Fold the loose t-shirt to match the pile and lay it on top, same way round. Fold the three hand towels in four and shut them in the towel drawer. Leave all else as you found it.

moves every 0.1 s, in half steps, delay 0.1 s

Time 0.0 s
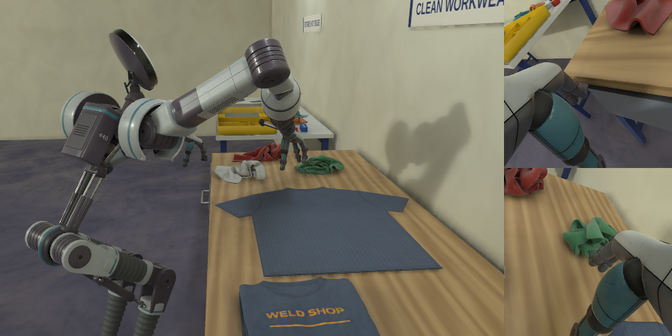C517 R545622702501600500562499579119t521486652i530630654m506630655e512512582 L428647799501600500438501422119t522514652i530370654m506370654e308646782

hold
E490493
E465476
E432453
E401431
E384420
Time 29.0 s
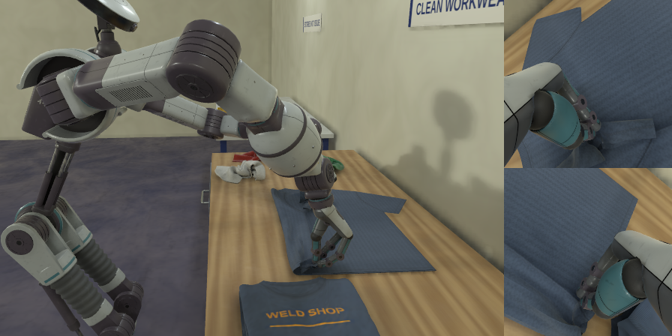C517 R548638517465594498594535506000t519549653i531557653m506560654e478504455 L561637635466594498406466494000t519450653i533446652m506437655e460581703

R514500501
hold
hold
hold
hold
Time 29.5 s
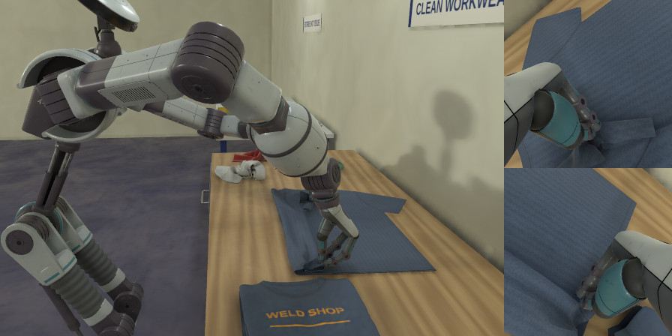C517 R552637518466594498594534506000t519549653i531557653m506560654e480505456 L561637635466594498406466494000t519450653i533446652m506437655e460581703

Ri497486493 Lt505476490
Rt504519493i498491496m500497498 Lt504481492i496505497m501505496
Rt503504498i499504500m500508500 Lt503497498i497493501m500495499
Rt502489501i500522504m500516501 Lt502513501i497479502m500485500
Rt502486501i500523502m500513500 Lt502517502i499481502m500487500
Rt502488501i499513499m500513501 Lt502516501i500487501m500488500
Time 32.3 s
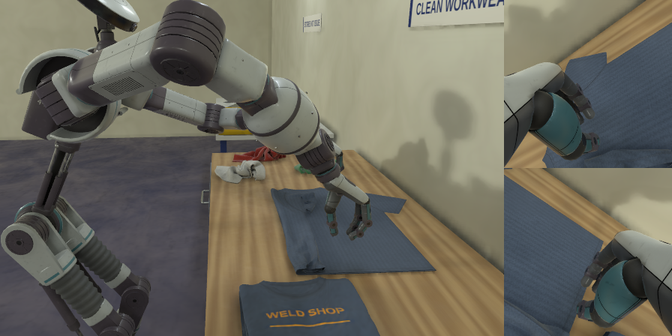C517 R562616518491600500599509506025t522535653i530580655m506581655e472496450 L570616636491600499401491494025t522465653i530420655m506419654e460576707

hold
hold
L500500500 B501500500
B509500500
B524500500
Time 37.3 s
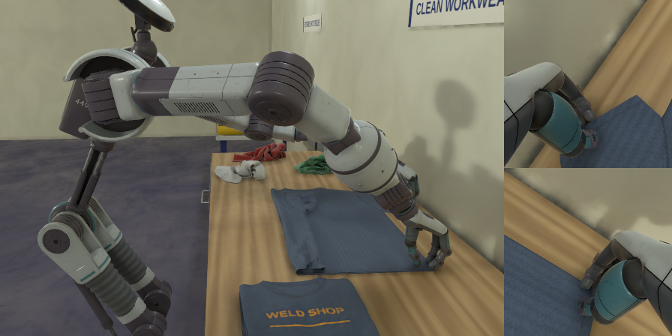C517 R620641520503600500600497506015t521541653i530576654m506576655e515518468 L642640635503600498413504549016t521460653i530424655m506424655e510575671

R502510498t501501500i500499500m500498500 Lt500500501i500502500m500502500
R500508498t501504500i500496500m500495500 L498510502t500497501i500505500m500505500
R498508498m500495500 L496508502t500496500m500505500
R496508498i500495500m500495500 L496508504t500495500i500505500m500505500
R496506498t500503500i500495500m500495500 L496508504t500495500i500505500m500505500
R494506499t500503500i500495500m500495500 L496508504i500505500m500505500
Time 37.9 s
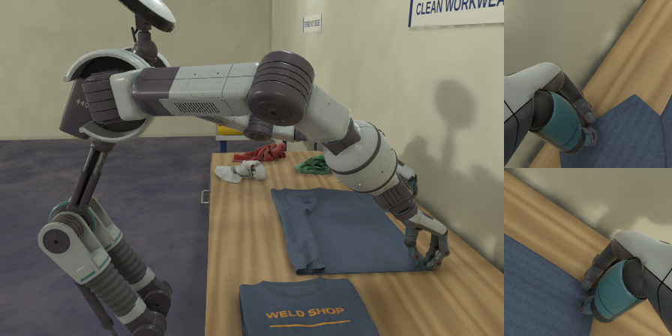C517 R619641519503600500600497506007t521544653i530572655m506571655e515518467 L641640635503600498413503549007t521456653i530429655m506429655e509575673

Rt500503501i500495500m500495500 L496508504t500496500i500506500m500506500
R496508500t500503501i500495500m500495500 Lt500495500i500506500m500506500
Rt500504500i500494500m500494500 Li500506499m500506499
Rt500506499i500494499 Lt500495500i500505499
Rt501507499i500494498 Lt500493500
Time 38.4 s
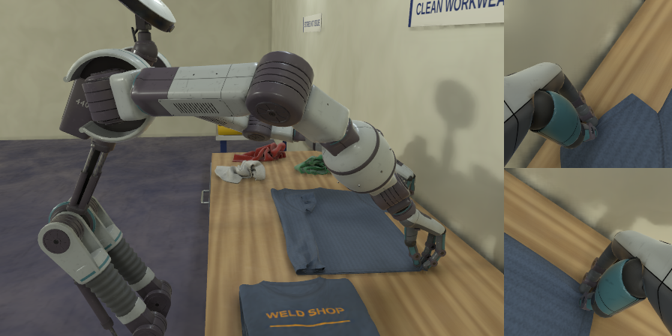C517 R618640519504600500600496506000t521547654i530567656m506564655e514518466 L641640636503600498413503549000t522451654i530436655m506438655e508576674

Rt501512497i500491497m500496498 Lt501489496i499508497m500503498
R500510498t503522492i499485494m501492495 Lt502479492i499516494m501507497
Rt504530488i499480492m501489494 Lt503472487i499521491m501509495
Ri499480492 Lm501507496
R502502498t503523490 L500500502500498500500
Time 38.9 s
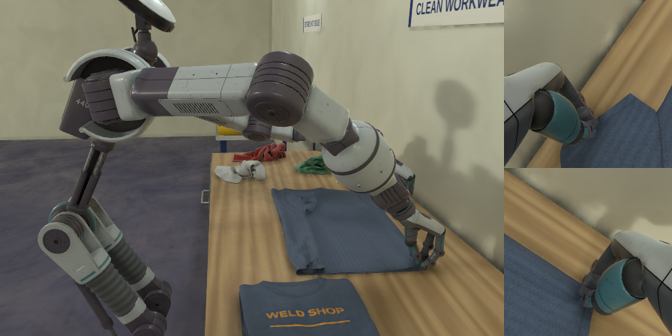C517 R618641520503600500600497506000t521553652i532561654m506559653e514518466 L641640636503600498413503549000t520448653i530437655m506442653e508576674

R500496498500500498500t504523490 L496492502500496498500e494496521
R498490498 L494480503500494498500e489494531
R498482498 L490470503500494498500m500506497
R496480498500500498500 L488466501498492498500
R494478499 L486466501498492496500
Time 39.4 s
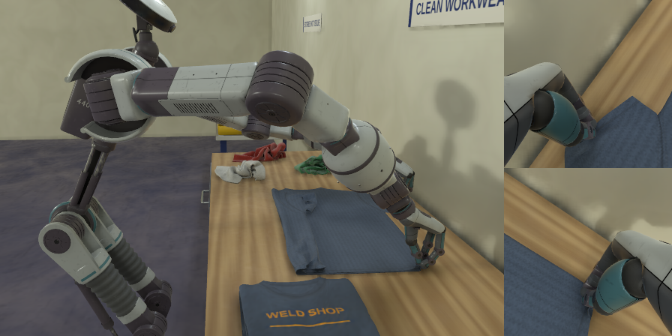C517 R618639519504600500600496506000t518553652i526563655m505558653e513517465 L640637636504600498411504546000t519449654i527438654m506442653e506575679

R492482501500500496500 L486468499498492496500
R492482501 L486470499500492498500
R490484501502500498500 L486468499500494498500
R492482499502500498500 L486468499498494498500t503499500i503497501m500493502
R492484499500500498500t503499501i504501500m500506502 L486474499498494498500
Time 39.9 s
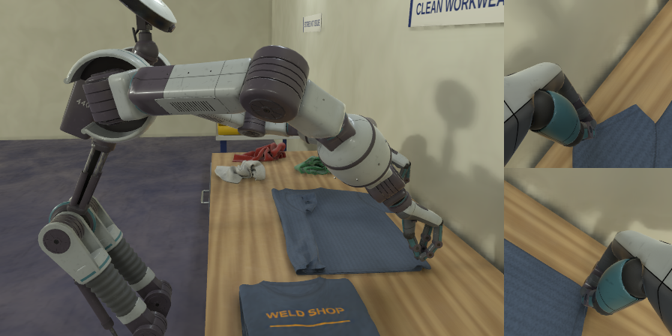C517 R616634519507600500600493506000t518553652i526563655m505558653e510515461 L636628636507600498408507540000t519449653i527438654m505443653e502575688

R494488501500500498500 L490482499t502499500i502498500
R496494500t502498501i503501500 L494490501500498500500
Rt502499500i501502500m500503501 Lt501496499i500503499m501500500
Rm500501500 Lt501497499i500503499
Lt501498499i500502499
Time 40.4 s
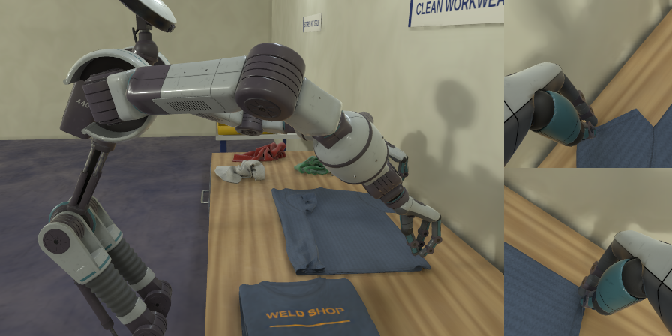C517 R615631519508600501599491506000t519550654i530562655m505564655e509514459 L634623636508600497407509537000t520449654i530434655m506436655e500575691

hold
Rt502501499 Li500502499
Lt502497499i500503499
Rt502502499i500503500m500499499
Rt502503499i501502500
Rt502504499i501502500 Lt501497499
hold
Ri500503500 Lm500501499
Ri500503500 Lt501496499
Rt502503499i500503500
Ri501503500 Lt501497499
Ri501504500
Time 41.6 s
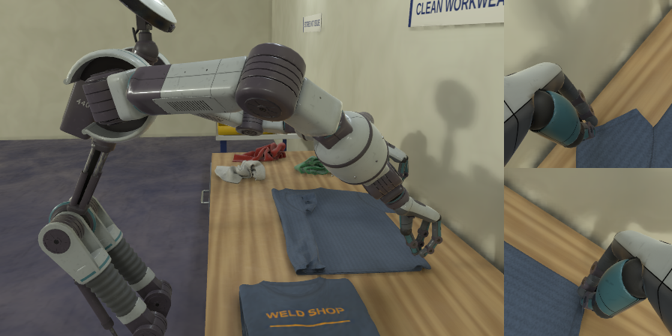C517 R615631519508600501599492506000t518550652i531561654m505564654e509514459 L634624636508600497407509537000t520449653i530435655m506436654e500575691

Ri501504500
Ri500504500
Rt501501499i501506501m500501500 L500502500t501498499i500501499m500499500
R502502502t501492501i502513502m500508501 L502508502500502500500t501507501i500492501m499492501
R502504502t501480501i502525502m500518501 L502512504500504502500t501517501i500481501m499482501
R502506504500500502500t501477501i500524501m500522501 L504518504500506502500t501523501i500473502m500477501
R502508504t501483500i499519499m500516500 L504520506500506502500t500519500i500484500m500484500
R504508504500500504500i499511499m500509500 L504522506502508502500t500510499i500494498m500491499
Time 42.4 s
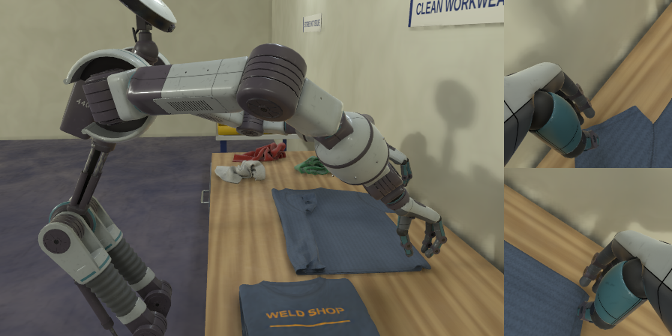C517 R615632520508600501600492506033t519530653i532584656m505584655e509514459 L634626636507600497408508540033t521467654i530413656m506416655e501575690

R504508504t501498500i499505499 L505520508502508504500i500500498
R504504506498500502500i499501499 L504520506500508504500
R502506504498500502500 L504522506500506502500
R502506504500500504500 L504522504502508502500
R502506504 L503520506502508502500
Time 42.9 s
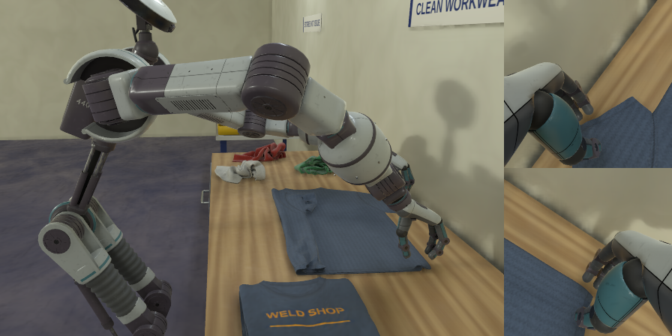C517 R616634521505600500600495506044t520526653i530590655m505589655e511514462 L635632638504600497411505546042t521473653i530411654m506411654e503576686

R502506502t501501500i499499499 L503514506
R502504502498500502500 L502512504500504502500
hold
R502500502500500500500
hold
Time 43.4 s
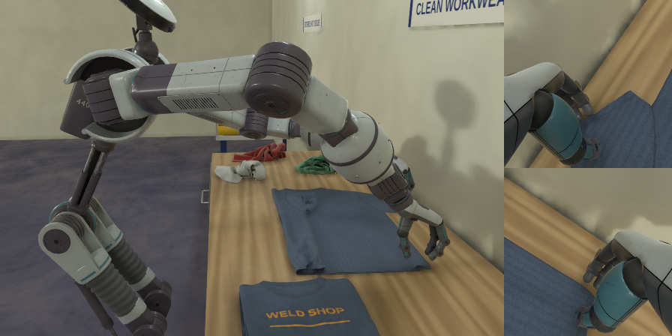C517 R616635521503600500600497506042t521526653i529589654m505589655e513514465 L636635639503600498413503550042t521473653i530411654m505411654e504576683

hold
R494506501 L498508500e498496504
R488514501 L498516502
R488522501 L498522502
R490524501 L498524500
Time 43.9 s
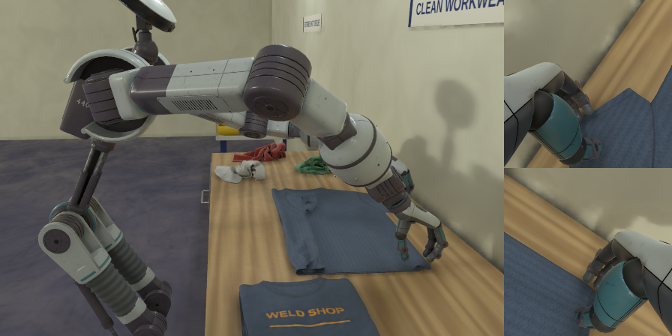C517 R615637521503600500600497506042t521526653i529589654m505589655e512515464 L636637639503600498413503549042t521473653i530411654m505411654e504576684

R494524501 L498524500
R498520500 L498520500
R502512502 L500512500
hold
Lt501500501
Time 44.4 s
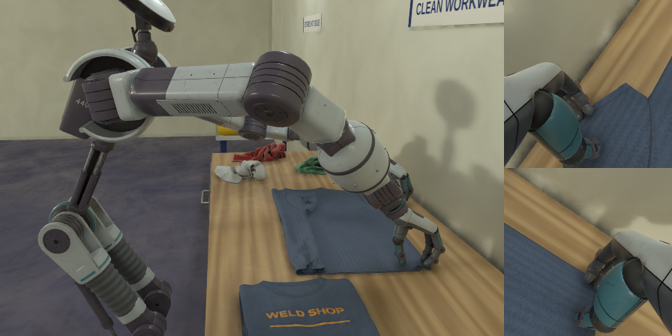C517 R614640521503600500600497506043t521526653i529589654m505589655e513518464 L635640639503600498413503549042t520473653i530411654m505411654e504577682

hold
Rt501501500i500499500m500497499 Lm500501501
R500508500t501505500i500496500m500494499 L500510500t501496500i500504500m500504500
Lt501495500m500505500
Ri500496500m500495500 Li500504500m500505500
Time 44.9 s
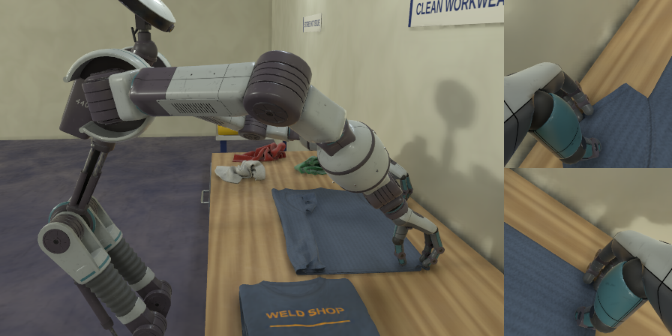C517 R614641522503600500600497506038t520527653i529587654m505585654e513518464 L635640639502600498413503549039t520472653i530413654m505413654e504577682

Rt501504500i500496500m500496500 L502508502t501495500i500504500m500505500
Rt501504500m500496500 Lt501495500i500504500m500505500
Rt501505500i500496500m500496500 Lt501495500i500504500m500505500
Rt501505500i500496500m500496500 Lt501495500i500504500m500505500
Rt501505500m500496500 Lt500495500i500504500m500505500
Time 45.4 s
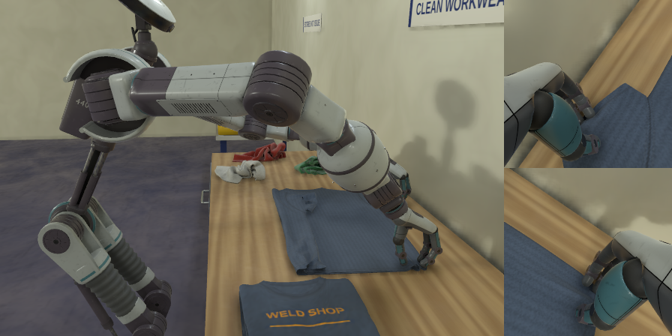C517 R614640522503600500600497506029t521531653i529581654m505579654e513518464 L635640639502600498413503549027t521467653i530419654m506421655e504577682

Rt500506500i501496500m500495500 Lt500494500i500504500m500505500
Rt500506500i501496500m500496500 L502510500t500494500i500504500m500505500
Rt500506500i500496500m500495500 Lt500494500i500504500m500505500
Rt500506499i500496500m500495500 Lt500493499i500504500m500505500
Rt501507499i500496500m500495500 Lt501493499i500504500m500505500
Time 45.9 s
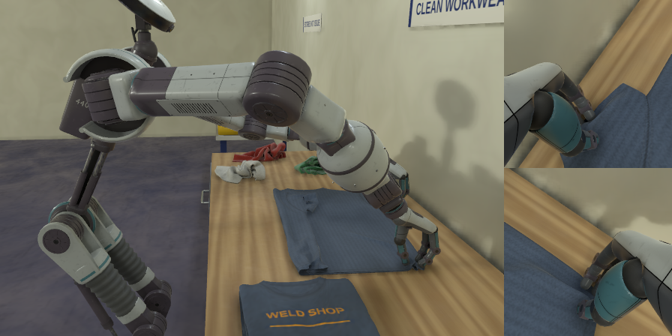C517 R614640522503600500600497506017t521537654i530575654m505572654e513518464 L635640639503600498413503549014t521461654i530425654m506428655e504577683

Ri500496500m500495500 Lt501493500i500504500m500505500
Ri500495500m500495500 Li500505500m500505500
Rt500504500i500495500m500495500 Lt500495500i500505500m500505500
Rt500504500i500495500m500495500 Lt500493499i500505500m500506500
Rt500505500i500495500m500495500 Lt500492499i500505500
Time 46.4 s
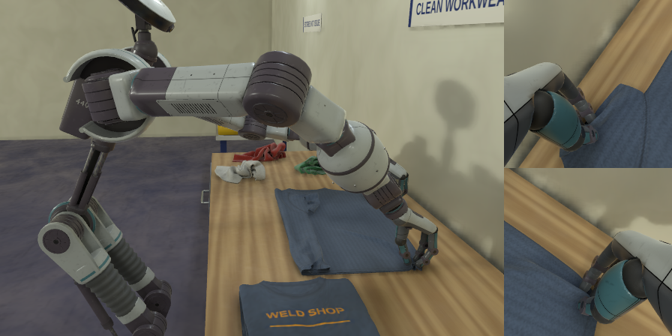C517 R614641522503600500600497506004t521542653i530569655m505565655e513518464 L635640639503600498413503549001t521455654i530431655m505436655e504577683

Rt500505500i500495500 Lt500498499i500506499
Rt500506500i500494500 Li500507499
Rt501507498i500496498m501497498 Lt501490497i499505498m501504498
Rt502518495i499489496m501493497 Lt502480494i499510496m501507497
Rt503528490i499483493m501490495 Lt503471490i499515493m501509495
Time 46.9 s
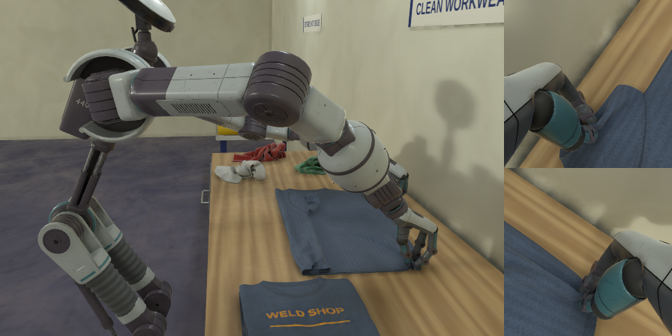C517 R614640522503600500600496506000t521543654i530562655m506562655e513518464 L635640639503600498413503549000t521454654i530435655m506438655e504577682

Rt503531489i499483493m501489495 Lt504470489i499518492m501510495
Ri498484493
hold
R502508498i493490495 L500508500
R502504498 L500502500500498500500
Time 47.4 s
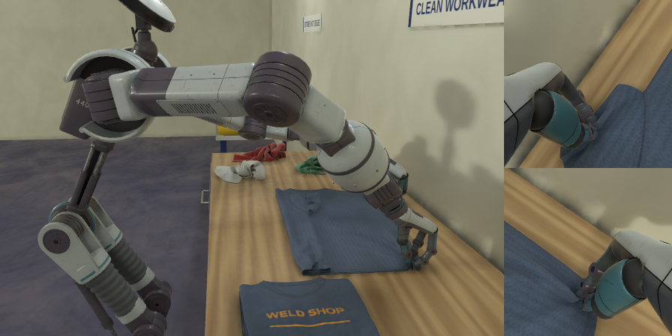C517 R614640522504600500600496506000t520545654i535556653m505562655e513518464 L635640639503600498413504549000t521452654i530434655m506438655e504577683

R500500498t505529489i495488494 L500494500500496500500
R500496500500500498500i500484493 L498484500500496498500
R500490498 L496474500500494498500
R498486498 L492470501498494498500
R498484500500500498500 L492468501498494498500
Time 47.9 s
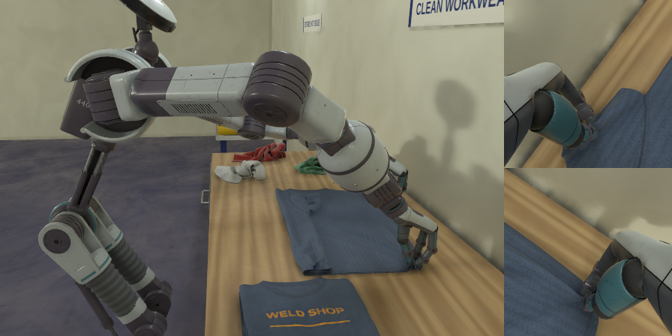C517 R614639521504600500600496506000t518545654i527561654m505562656e512518463 L635636639504600498411504546000t521452654i530434655m506438655e502577686

R496486500 L488472501500494498500m501510494
R496488500500500498500 L488474499500494498500
R496488498502500496500 L486474501498492498500
R496488498 L486474499498492498500
R494488499500500498500 L484474497500494498500
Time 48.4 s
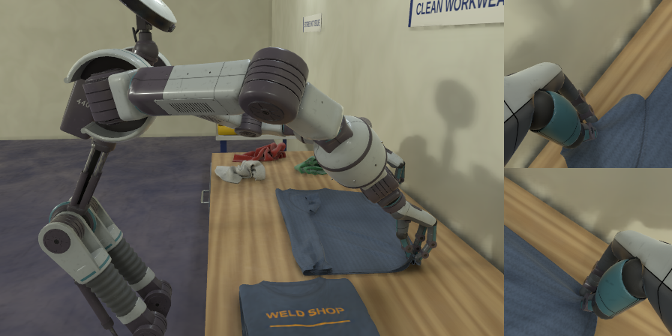C517 R613635521507600501600493506000t518545654i527561654m505562656e510516460 L632629639506600497409507540000t521452654i530434655m506438655e499576692

R496486500500500498500 L486476499500494498500
R496490500500500498500 L488482499e492492519
R498494500 L492488501498496500500
hold
R500500500 L500498498500500500500
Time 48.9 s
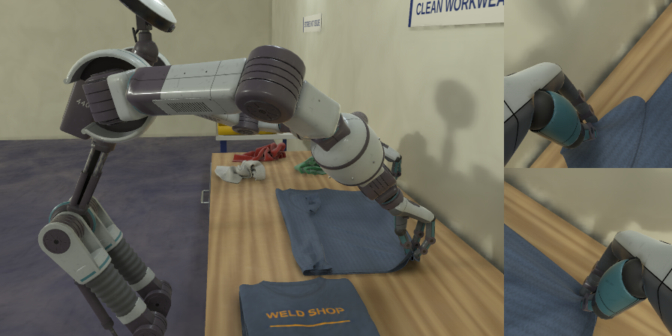C517 R612632521508600500599492506000t518545654i527561654m505562656e509515458 L629624639508600497407508536000t521452654i530434655m506438655e497575697

hold
hold
R500500500
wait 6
R498498500500500498500 L492496501500498498500
R494496499500500496500 L486490499498496498500
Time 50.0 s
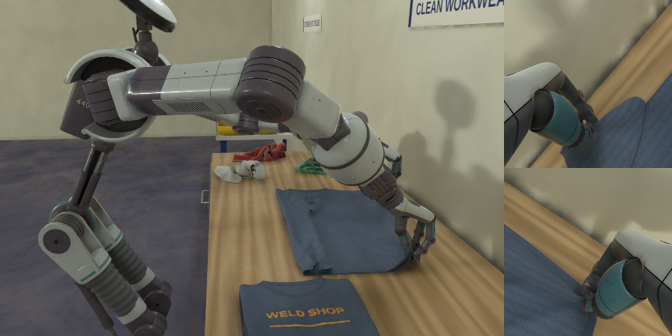C517 R612632521508600500599492506000t518545654i527561654m505562656e509515458 L629624639508600497407508537000t521452654i530434655m506438655e497575697

R490494499500500496500 L478484500498494496500
R488494499501500494500 L474480498500494496500
R484494499501500494500 L466480499499492494500
R482494498501500494500 L462478497497492494500
R482492500501500492500 L456476500497490494500
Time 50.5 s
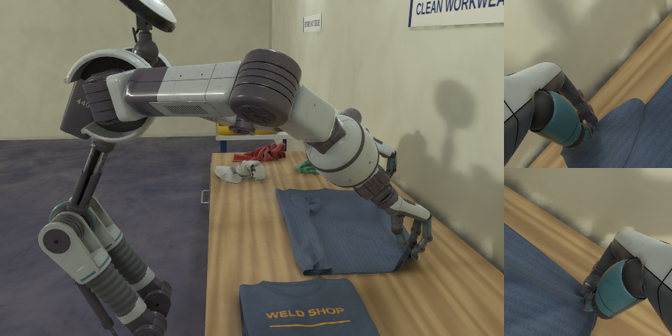C517 R610631521513599501599487506000t518545654i527561654m505562656e506517454 L623619638512599496406512532000t521452654i530434655m506438655e492576703

R480494498501500492500 L452474498497490494500
R478496498499500492500 L448480496497488492500
R478494498501500490500 L446484497497488492500e459506536
R476498500501500490500 L443490495499488492500
R476500498501500490500e482510479 L446490497499488492500
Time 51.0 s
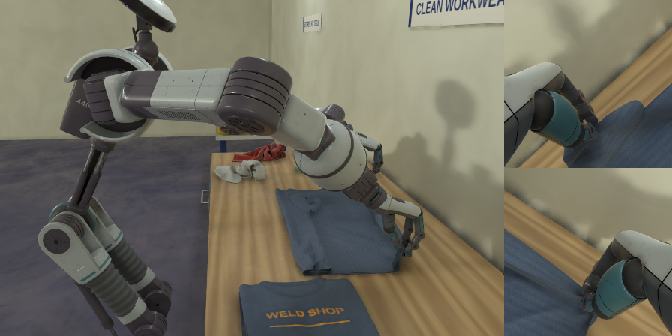C517 R605629521520598501598480506000t518545654i527561654m505562656e501520448 L610614638519598496404519522000t521452654i530434655m506438655e482578712

R478502500501500490500e487504485 L443496495499490492500
R478500498501500490500e485504483 L444498497497490492500
R476502498501500490500e487506487 L444502497499488490500
R476506498501500490500e489508489 L443506495499488492500
R478506500501500490500e491508491 L443508495499488492500
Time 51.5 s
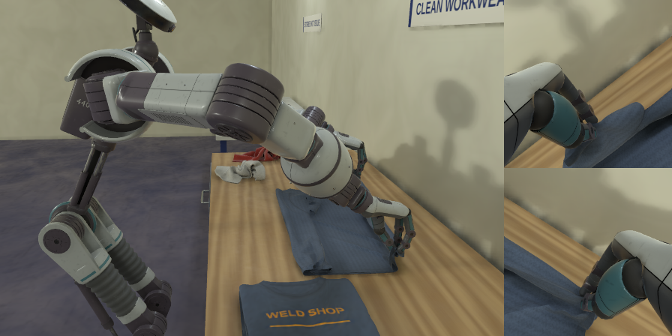C517 R599629520529596502596471506000t518545654i527561654m505562656e496522443 L596612637528596497405528512000t521452654i530434655m506438655e471582719

R478510498499500490500e493508493 L445516495499490492500
R478508498499500490500e491508491 L447520494501490492500
R480510498501500492500e491508491 L448522496501490492500
R478514498501500492500e493508493 L448528496501490492500
R480512500501500490500e496508494 L450530496499490490500
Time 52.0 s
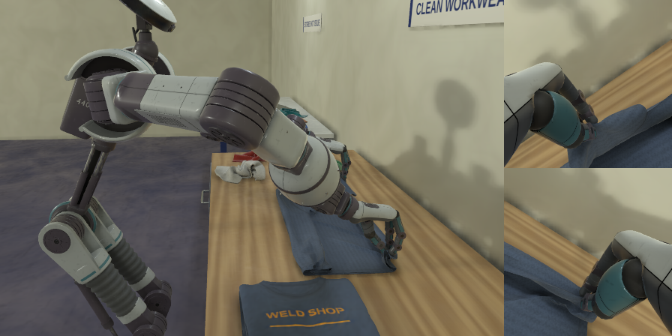C517 R594631520537593502593463506000t518545654i527561654m505562656e494524441 L582616636535594499406535502000t521451654i530434655m506438655e460588722

R480512500501500492500e498506498 L453534496499488490500
R480512500501500492500e500504500 L455536496501490492500
R482512500499500492500e502504502 L457538496501494492500
R482514498499500494500e502506502 L457542496501498492500
R482512500501500494500e502502502 L462538497501500492500
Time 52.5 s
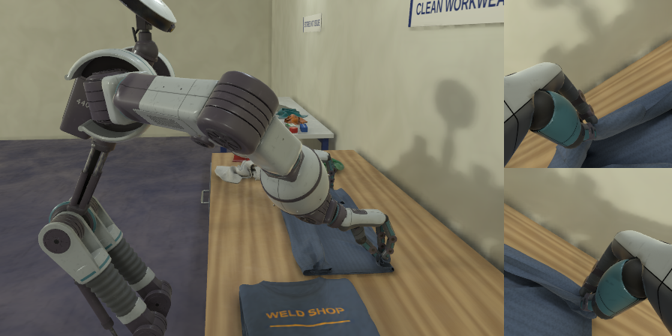C517 R589634520544590503589455505000t518545654i527561654m505562656e494526440 L570624635543590502410543494000t521451654i530434655m506438655e450595723

R484512499501500494500e504498504 L468538499501500494500
R486512499500500496500e509500509 L474534498501500494500
R490510499500500496500e509498509 L478530498501500494500
R492508499500500496500e509496509 L482524498
R492506499e509494509 L486518499500500498500
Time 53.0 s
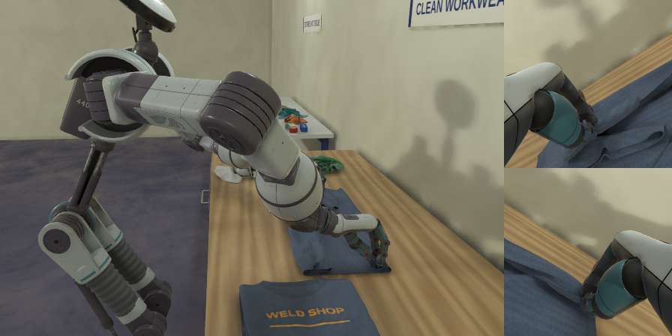C517 R585637520549587503587451505000t518545654i527561654m505562656e495526441 L563633635549587503413549495000t521451654i530434655m506438655e442599724

Re507496507 L492512499500500498500
hold
hold
hold
hold
hold
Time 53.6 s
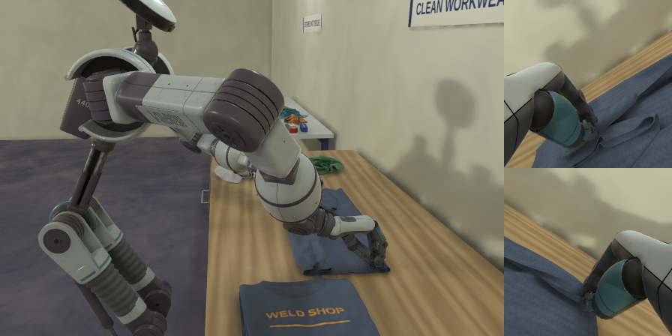C517 R584637520550587503587450505000t518545654i527561654m505562656e496525442 L561636634550587503414550495000t521451654i530434655m506438655e440600724

hold
Rt506527490i502486494m502492495 Lt503474490i499517493m500509495
Rt505512495i502500498m501504498 Lt502490495i499504497m499497498
Rt503491499i502520502m500515499 Lt501511499i499486500m500482499
Rt502480501i500527501m499528502 Lt501520500i499478499m500476500
Rt502477501i500525500m500522500 Lt501525501i500477500m501481500
Rt501487500i500513499 Lt500515500i500488499m500488500
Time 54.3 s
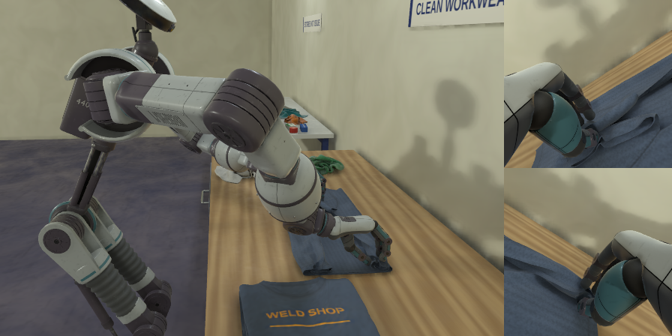C517 R584637520550587503587450505028t521534654i530582655m505583656e496525442 L561636634550587503414550495026t522464653i530417655m506418655e440600724

Ri500504499 Lt500506500i500497500m500495500
Rt500498500
Ri500499500 Lt499501500
Lt499501500
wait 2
Lt500501501
hold
